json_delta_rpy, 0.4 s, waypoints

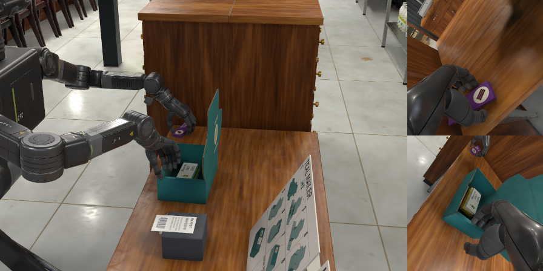R 504 -30 134, 23 -3 -97, 12 99 0, 41, tips 15 19 125, 21 74 125, 4 75 125, -13 75 122, -28 77 109. L 456 511 15, 2 12 -99, -98 19 0, 52, tips 15 -13 124, 21 -80 125, 4 -81 125, -13 -82 121, -27 -84 109. Base. Camera 827 -1425 929, -13 89 -43, 99 14 0

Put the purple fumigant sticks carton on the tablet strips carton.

{"right": {"position": {"x": -0.1, "y": 0.0, "z": -0.1}, "grip": 0.43, "thumb": {"thumb_x": 0.1, "thumb_y": 0.0, "thumb_z": 0.0}, "index": {"index_x": 0.0, "index_y": -0.6, "index_z": -0.5}, "middle": {"middle_x": 0.0, "middle_y": -0.4, "middle_z": -0.5}, "ring": {"ring_x": 0.0, "ring_y": 0.1, "ring_z": 0.0}, "little": {"little_x": 0.0, "little_y": -0.2, "little_z": 0.0}}, "left": {"position": {"x": 0.5, "y": 0.2, "z": 0.7}, "rotation": {"roll": -0.2, "pitch": 0.2, "yaw": 0.0}, "grip": 0.41, "thumb": {"thumb_x": 0.0, "thumb_y": -6.4, "thumb_z": 0.0}, "index": {"index_x": 0.0, "index_y": 6.8, "index_z": 0.0}, "middle": {"middle_x": 0.0, "middle_y": 8.4, "middle_z": 0.0}, "ring": {"ring_x": 0.0, "ring_y": 8.3, "ring_z": 0.0}, "little": {"little_x": 0.0, "little_y": 8.6, "little_z": 0.0}}, "base": {"forward": 0.3, "left": 0.0, "turn_left": 0.0}}
